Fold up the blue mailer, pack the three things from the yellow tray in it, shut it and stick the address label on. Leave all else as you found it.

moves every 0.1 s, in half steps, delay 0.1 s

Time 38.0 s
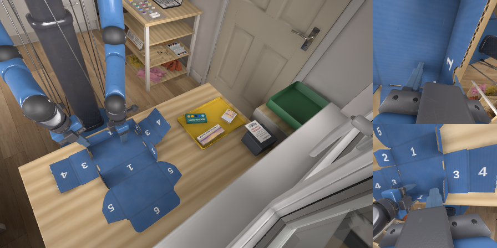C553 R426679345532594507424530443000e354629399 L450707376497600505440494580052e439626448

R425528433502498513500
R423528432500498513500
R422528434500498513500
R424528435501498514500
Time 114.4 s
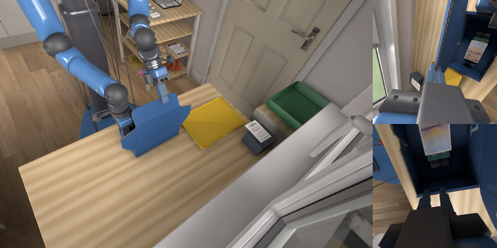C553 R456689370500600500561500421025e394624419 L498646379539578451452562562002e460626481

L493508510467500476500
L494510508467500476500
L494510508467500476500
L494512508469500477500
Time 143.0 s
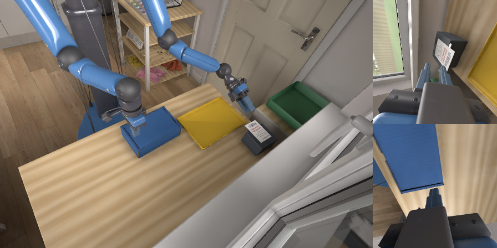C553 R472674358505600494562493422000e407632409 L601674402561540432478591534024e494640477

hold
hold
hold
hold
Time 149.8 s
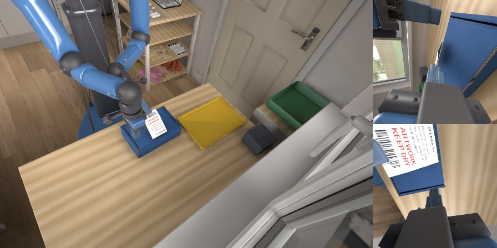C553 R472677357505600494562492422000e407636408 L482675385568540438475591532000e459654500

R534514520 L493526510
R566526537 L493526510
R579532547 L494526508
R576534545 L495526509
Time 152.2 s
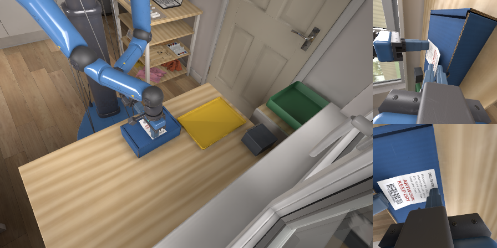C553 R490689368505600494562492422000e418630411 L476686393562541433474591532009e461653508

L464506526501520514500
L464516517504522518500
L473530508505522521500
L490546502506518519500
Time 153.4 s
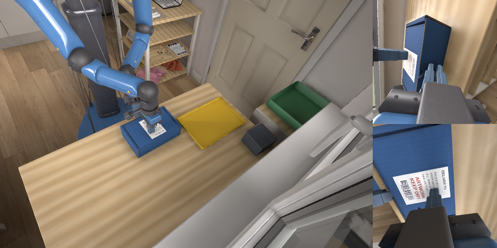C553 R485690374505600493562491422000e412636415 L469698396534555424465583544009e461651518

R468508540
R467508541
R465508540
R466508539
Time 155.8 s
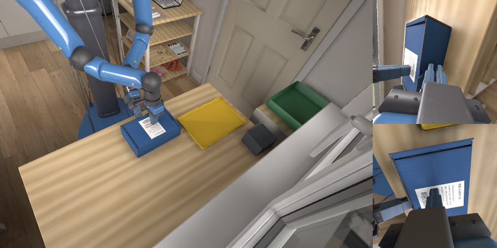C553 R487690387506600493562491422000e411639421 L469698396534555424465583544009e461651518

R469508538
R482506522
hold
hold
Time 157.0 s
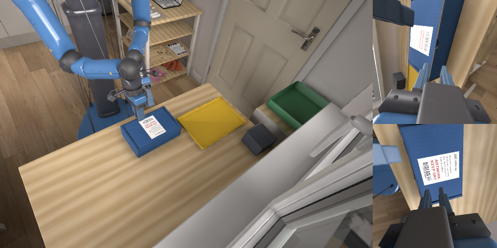C553 R471676380515597482561477424028e397646425 L482685410539569439457572555036e457649526

R442470438481500488510 L547448536520490504500
R441470440484500487500 L528468524512494502500
R446472444484500487500 L509488509
R466482466
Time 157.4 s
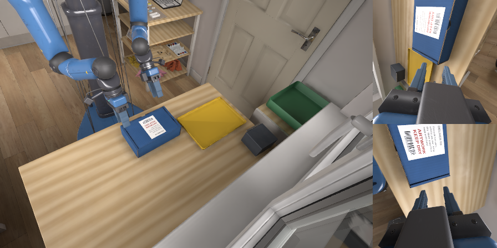C553 R458669366525592470558461428040e386650426 L489677416539577450452564560040e453650523

hold
R501500498497500501500
hold
hold
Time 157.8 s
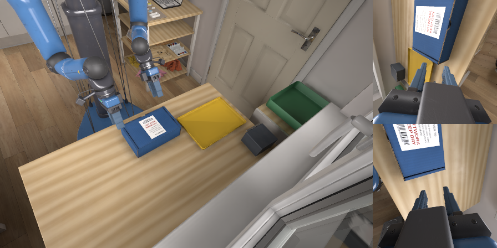C553 R455668363526591467557458430040e383651427 L490677416540577450452564560040e453650522

hold
hold
hold
hold
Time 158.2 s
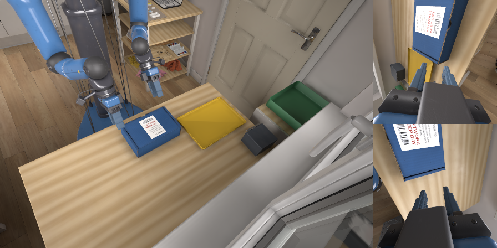C553 R455668363526591467557458430040e383651427 L489676416540577450452564560040e453650522

hold
L500500500
hold
hold
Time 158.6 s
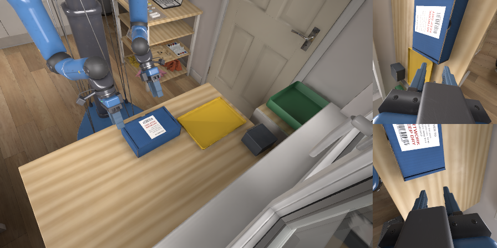C553 R455668363526591467557458430040e383651427 L489677416540577450452564560040e453650522

hold
hold
hold
hold
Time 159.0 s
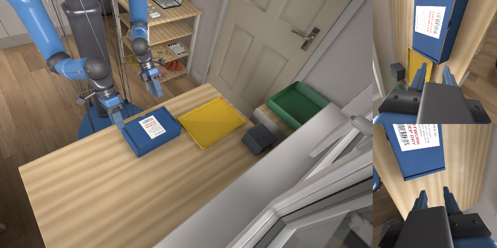C553 R455668363526591467557458430040e383651427 L489677416540577450452564560040e453650522

done
